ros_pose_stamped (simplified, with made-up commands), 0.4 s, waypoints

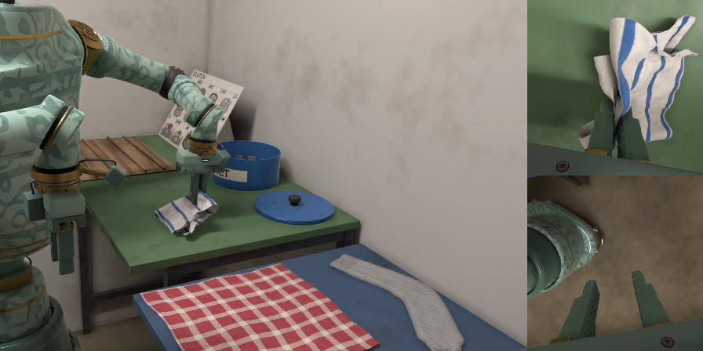R 300 -240 137, 0 0 -100, 71 -71 0, 36. L 361 261 60, -5 -4 -100, -79 -61 6, 7. Base. Camera 711 -893 537, -15 93 -32, 98 18 7
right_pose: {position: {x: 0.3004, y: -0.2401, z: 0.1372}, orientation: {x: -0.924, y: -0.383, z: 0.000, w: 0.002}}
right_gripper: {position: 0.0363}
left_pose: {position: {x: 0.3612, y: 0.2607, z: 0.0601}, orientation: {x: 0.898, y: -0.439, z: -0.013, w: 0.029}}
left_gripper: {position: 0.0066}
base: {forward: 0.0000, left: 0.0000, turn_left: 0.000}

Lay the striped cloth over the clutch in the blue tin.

right_pose: {position: {x: 0.3006, y: -0.2403, z: 0.1370}, orientation: {x: -0.924, y: -0.383, z: 0.000, w: 0.002}}
left_pose: {position: {x: 0.3522, y: 0.2758, z: 0.1377}, orientation: {x: 0.913, y: -0.408, z: -0.002, w: 0.004}}
left_gripper: {position: 0.0050}
